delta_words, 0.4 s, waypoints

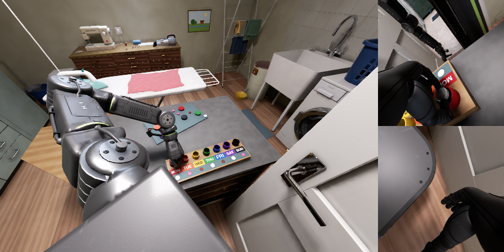R 168 1008 -281, -31 87 -39, 67 49 57, 81, tips 13 -10 103, 18 89 104, 3 90 105, -11 90 102, -24 88 86. L -71 533 278, -1 100 0, -40 0 92, 9, tips 14 -23 90, 15 -54 91, 5 -37 56, -8 -35 50, -18 -34 45. Base. Head 48 47. Camera 1363, 0 73 68, 100 0 0

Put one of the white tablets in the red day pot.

R right 0t500500500i500500500r500500500 L down 2 tipaway 0 open 3t500503500i500499500m500500500r500500500l500500500 B500500500
